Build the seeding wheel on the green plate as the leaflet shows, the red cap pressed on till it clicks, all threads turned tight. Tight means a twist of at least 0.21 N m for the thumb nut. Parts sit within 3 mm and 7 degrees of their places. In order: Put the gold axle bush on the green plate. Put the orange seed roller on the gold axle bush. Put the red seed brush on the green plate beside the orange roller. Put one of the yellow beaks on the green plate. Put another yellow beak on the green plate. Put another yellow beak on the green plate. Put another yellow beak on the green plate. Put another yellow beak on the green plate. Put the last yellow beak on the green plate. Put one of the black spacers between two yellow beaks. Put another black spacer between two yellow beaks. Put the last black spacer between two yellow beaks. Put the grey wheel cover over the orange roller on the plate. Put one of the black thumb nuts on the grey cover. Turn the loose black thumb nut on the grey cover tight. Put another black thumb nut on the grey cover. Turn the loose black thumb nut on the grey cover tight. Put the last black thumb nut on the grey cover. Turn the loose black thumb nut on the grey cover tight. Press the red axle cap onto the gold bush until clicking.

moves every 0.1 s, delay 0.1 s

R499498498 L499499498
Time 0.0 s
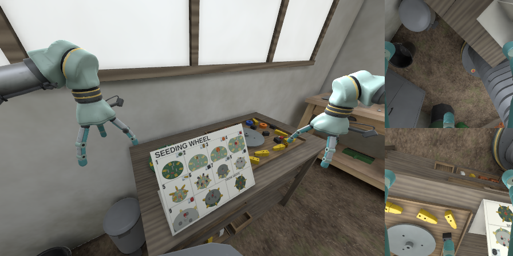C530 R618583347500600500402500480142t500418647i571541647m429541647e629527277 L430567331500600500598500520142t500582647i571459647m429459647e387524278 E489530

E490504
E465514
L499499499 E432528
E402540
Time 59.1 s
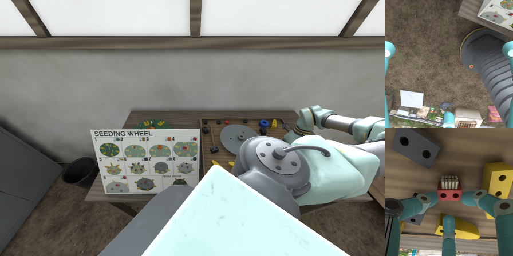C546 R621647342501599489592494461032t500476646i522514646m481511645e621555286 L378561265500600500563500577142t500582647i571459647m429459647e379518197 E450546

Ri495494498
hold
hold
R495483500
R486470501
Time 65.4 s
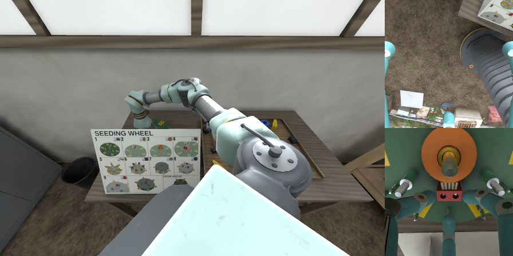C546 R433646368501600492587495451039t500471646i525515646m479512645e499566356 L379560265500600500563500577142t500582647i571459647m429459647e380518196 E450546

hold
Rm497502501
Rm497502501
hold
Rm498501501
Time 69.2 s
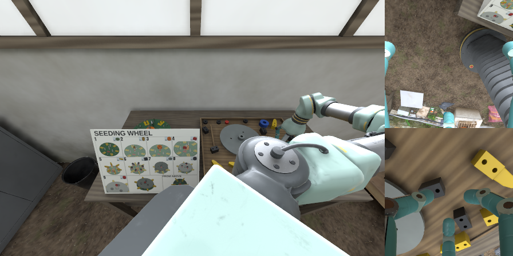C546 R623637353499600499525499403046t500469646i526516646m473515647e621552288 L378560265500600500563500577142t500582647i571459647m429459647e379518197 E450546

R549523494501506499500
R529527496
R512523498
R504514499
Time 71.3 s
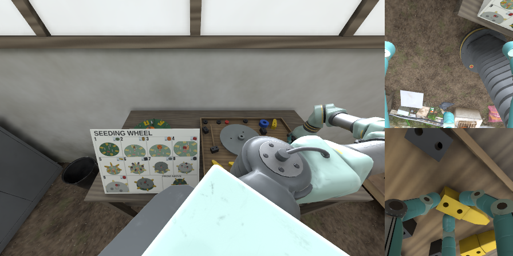C546 R635647352500600500520500402028t500478646i521512646m482510647e621560289 L378560265500600500563500577142t500582647i571459647m429459647e379518197 E450546

R495483499t500505498i490495496
R486469500500501500500m509496496
R464466501500503500500m509497496e502479492
R441471502500506500500
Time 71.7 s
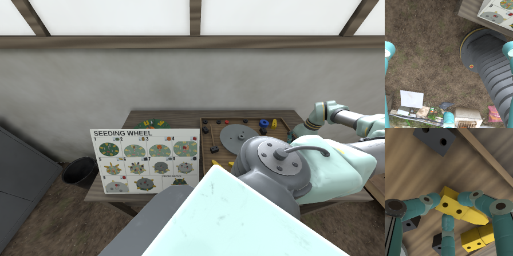C546 R631640353500600500519500402026t500479646i520511646m482509646e621555288 L378560265500600500563500577142t500582647i571459647m429459647e379518197 E450546

R423481503500507500500
R415488504500508500500
R412494504500508500500e497503518
R411496504500509500500e495508526
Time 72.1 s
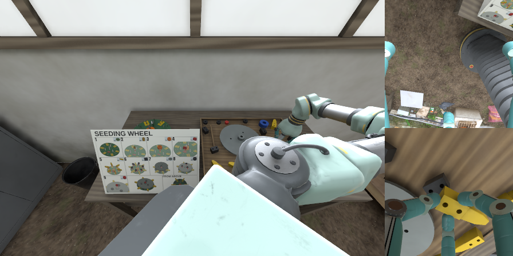C546 R606636354501600500511500401026t500479646i520511646m482509646e621553290 L378561265500600500563500577142t500582647i571459647m429459647e379518197 E450546

R411498504500509501500e492511534
R412498504500509501500e489511541
R412498504500509501500e485514548
R411498503500509500500e479515556
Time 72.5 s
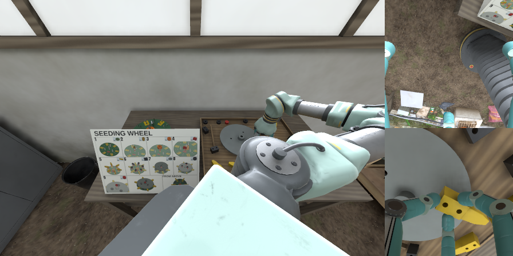C546 R582636355500600500502500400026t500479646i520511646m482509646e619555297 L378560265500600500563500577142t500582647i571459647m429459647e379518197 E450546

R411498504500509500500
R412498504500508500500t500505498i491497497m509498497
R412498504500508501500
R412498503500509501500
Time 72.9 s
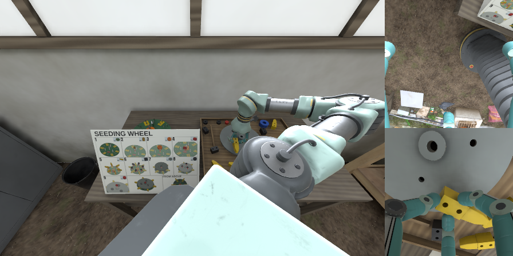C546 R550636357501600500492500400026t500479646i520511646m482510647e608560321 L379561265500600500563500577142t500582647i571459647m429459647e379518197 E450546

R412498503500509501500
R412498503500509500500
R412498503500509500500
R411498504501509500500
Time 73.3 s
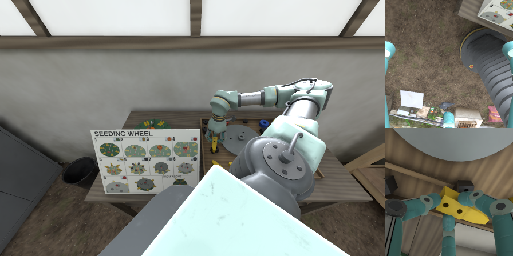C546 R522636358501600500483500401026t500479646i520511647m482510647e588558343 L379561265500600500563500577142t500582647i571459647m429459647e379518196 E450546

R412498504501509501500
R411498503500508501500e411490544
R412498503500508501500e409492534
R411498503500508501500e408495528
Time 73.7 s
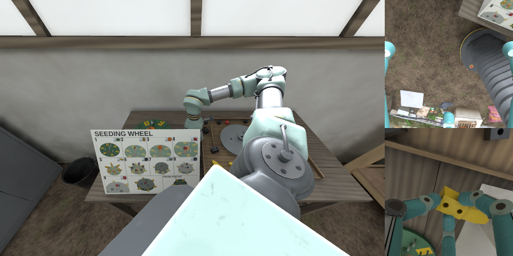C546 R494636359501600500474500404026t500479646i520511647m482510647e561555358 L379561265500600500563500577142t500582647i571459647m429459647e379518196 E450546

R412498503500509500500e408498519
R411498503500509501500e410502512
R411498503501508501500e410504505
R411498503501508501500i490497495m510497496e411505498
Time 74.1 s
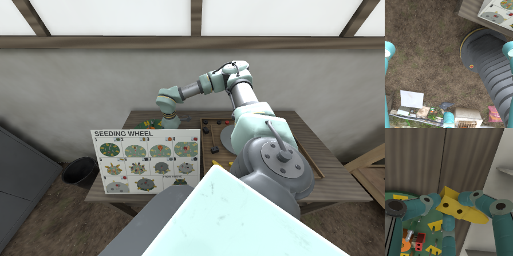C546 R466636361501600500465500406026t500479646i520511647m482510647e533554363 L379561265500600500563500577142t500582647i571459647m429459647e380518196 E450546

R412498503501508500500e410505491
R413498503500508501500
R416499503500508501500
R423501503500508501500
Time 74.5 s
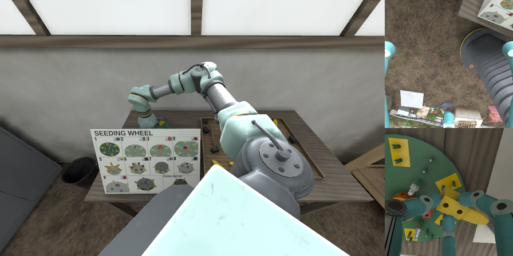C546 R438635362501600500456500410026t500480646i520512646m482510647e505555359 L379560265500600500563500577142t500582647i571459647m429459647e380518196 E450546

R441506502
R461511501501504501500
R480511500
hold
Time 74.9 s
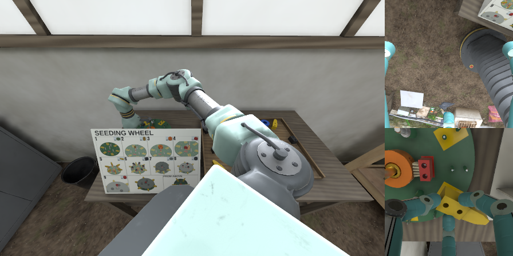C546 R423638362501600500452500412026t500480646i520512646m482510647e490559352 L379560265500600500563500577142t500582647i571459647m429459647e381518196 E450546

hold
Rt500503499i491497497m510498496
hold
hold
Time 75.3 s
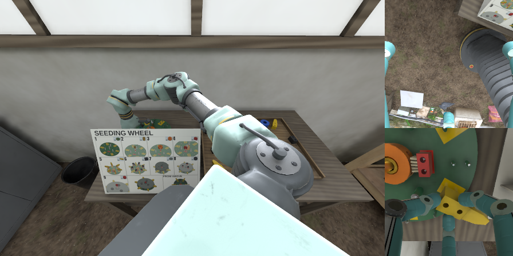C546 R421639363500600500451500413026t500480646i520512646m482510647e489560352 L379560265500600500563500577142t500582647i571459647m429459647e380518196 E450546

R501499500500500501500m510497496
R502500501500499502500i490496496
R502503501
R502507500
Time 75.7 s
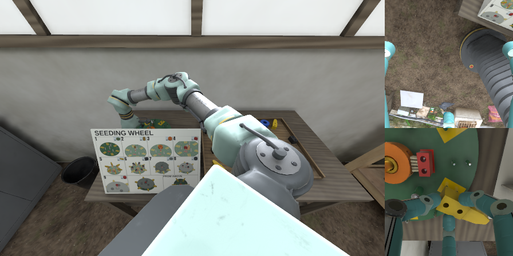C546 R422640363499600500452500412026t500480646i520512646m482510647e489560352 L379560265500600500563500577142t500582647i571459647m429459647e380518196 E450546

R502512500
R502514499
R501514499
R501511499
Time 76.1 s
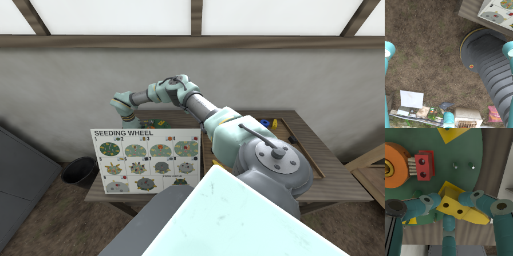C546 R422644363499600500452499412026t500480646i520512646m482510647e489563352 L379560265500600500563500577142t500582647i571459647m429459647e380518196 E450546

R501506499
hold
hold
Ri490497497
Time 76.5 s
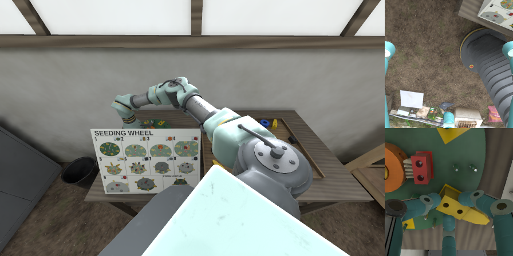C546 R422646363498600500452500412026t500479646i520512646m483510647e489564352 L379560265500600500563500577142t500582647i571459647m429459647e380518196 E450546

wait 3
Rt500502499i492498497m507498497
Rt500501500i497499499m503499499
Rt500499500i501500500m499500500
Rt500498500i502501500m498501500
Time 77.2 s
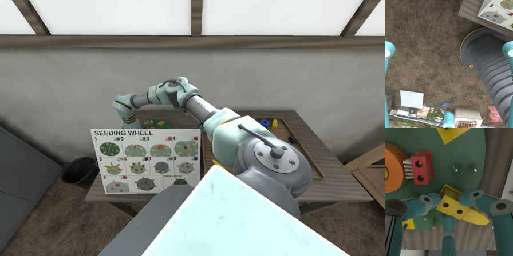C546 R422646363498600500452499412027t500479646i520512646m482510647e489564352 L379560265500600500563500577142t500582647i571459647m429459647e380518196 E450546

Rt500497500i503502500m497502500
Rt500497500
Rm497502500
Rt500498500m497502500
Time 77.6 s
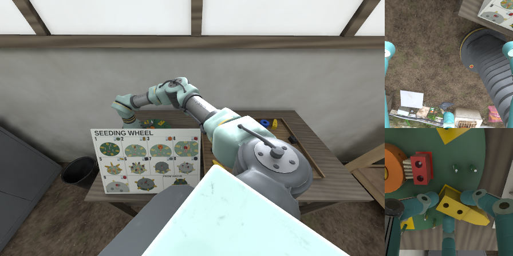C546 R422646363499600500452499412034t500475646i523513646m479512647e489564352 L379560265500600500563500577142t500582647i571459647m429459647e380518196 E450546

R501498499t500498500
hold
R501496499
R501486499
R501475499
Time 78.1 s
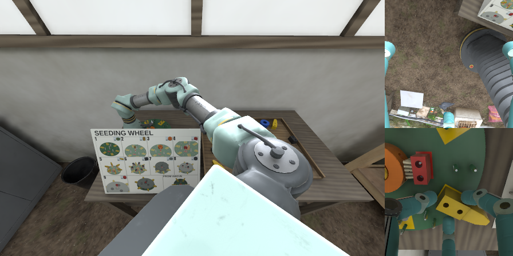C546 R422646363499600500452499412038t500474646i523513646m476513647e489564352 L379560265500600500563500577142t500582647i571459647m429459647e380518196 E450546

R501463499
R501457499
R502459499
R502465499
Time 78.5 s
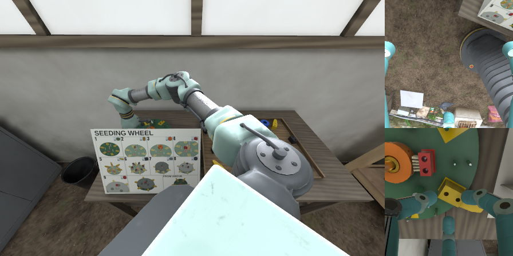C546 R422635363498600500452500412038t500473646i523514646m476513647e491556353 L379560265500600500563500577142t500582647i571459647m429459647e380518196 E450546

R501477499
hold
hold
hold
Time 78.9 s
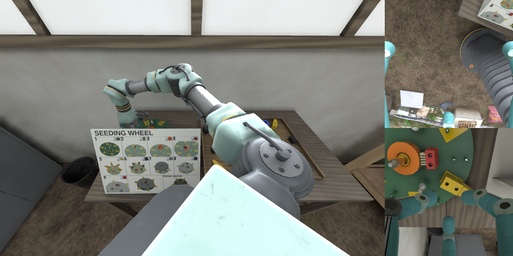C546 R422628363498600500452499412038t500473646i523514646m476513647e491553353 L379560265500600500563500577142t500582647i571459647m429459647e380518196 E450546

hold
B502502499
B509509496
B520519492
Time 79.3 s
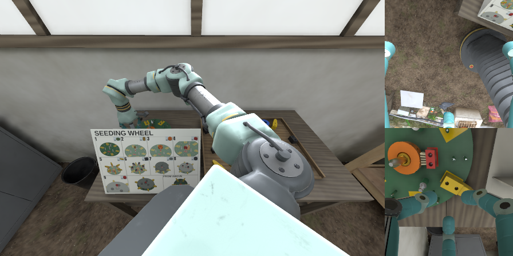C546 R421628363498600500452499412038t500473646i523514646m476513647e489553353 L379559265500600500563501577142t500582647i571459647m429459647e378518196 E450546

R497500499 B530528488
B538536484
B543541482
R500499499500500500500 B545543481
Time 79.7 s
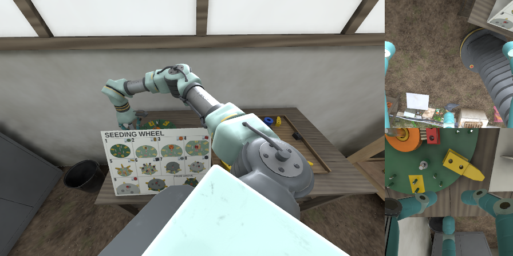C546 R420629363499600500452500412038t500473646i523514646m476513647e489553353 L378560265500600500563500577142t500582647i571459647m429459647e379518196 E450546

B544541482
B541538483
B535533485
B527526488
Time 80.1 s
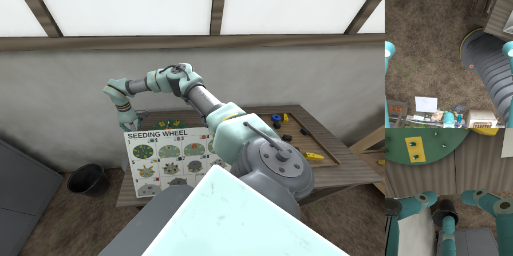C546 R422628363499600500452499412038t500473646i523514646m476513647e493553354 L380560265500600500563500577142t500582647i571459647m429459647e381518196 E450546

B518517493
B508507497
hold
hold
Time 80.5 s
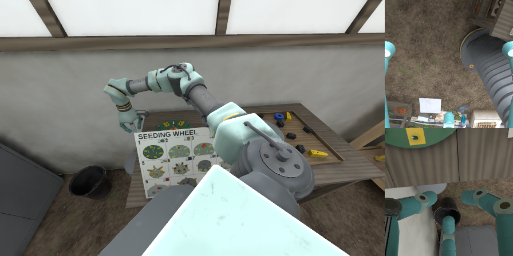C546 R423628363499600500452499412038t500473646i523514646m476513647e494553354 L381560265500600500563500577142t500582647i571459647m429459647e382517196 E450546

hold
hold
hold
hold
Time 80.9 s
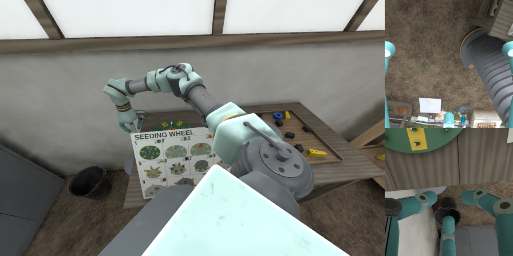C546 R421628363498600500452499412038t500473646i523514646m476513647e491553353 L379560265500600500563500577142t500582647i571459647m429459647e380518196 E450546

hold
hold
R503497499
hold
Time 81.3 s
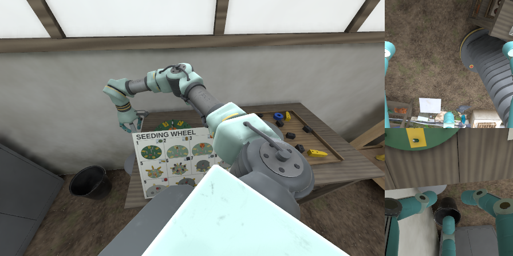C546 R422628363498600500452499412038t500473646i523514646m476513647e492553353 L379560265500600500563500577142t500582647i571459647m429459647e380518196 E450546

hold
hold
R519500499500493500500t500496501i503502500m497502500
R539501499500486500500
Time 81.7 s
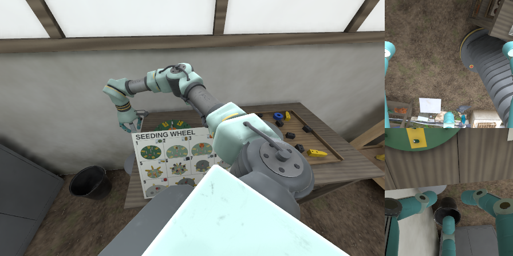C546 R422628363498600500453499412039t500473646i524514646m476514647e492553354 L379560265500600500563500577142t500582647i571459647m429459647e380518196 E450546

R563502500500478500500t500496500
R577502500500473500500
R586503499500469500500
R589504499500468500500
